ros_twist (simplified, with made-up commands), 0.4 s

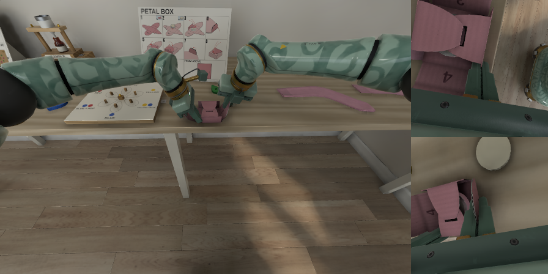R 688 -87 47, 35 20 -91, 0 -98 -22, 1. L 642 15 23, 6 -44 -90, -100 1 -7, 1. Base. Head -1 48. Camera 237 -2 379, 67 -1 -75, -2 -100 0

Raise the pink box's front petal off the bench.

right_twist: {linear: {x: -0.001, y: -0.008, z: -0.001}, angular: {x: 0.07, y: 0.01, z: 0.00}}
right_gripper: {position: 0.016}
left_twist: {linear: {x: 0.000, y: 0.000, z: 0.000}, angular: {x: 0.00, y: 0.00, z: 0.00}}
left_gripper: {position: 0.000}
cmd_vel: {linear: {x: 0.000, y: 0.000}, angular: {z: 0.000}}
head: {pan: 0.00, tilt: 0.00}
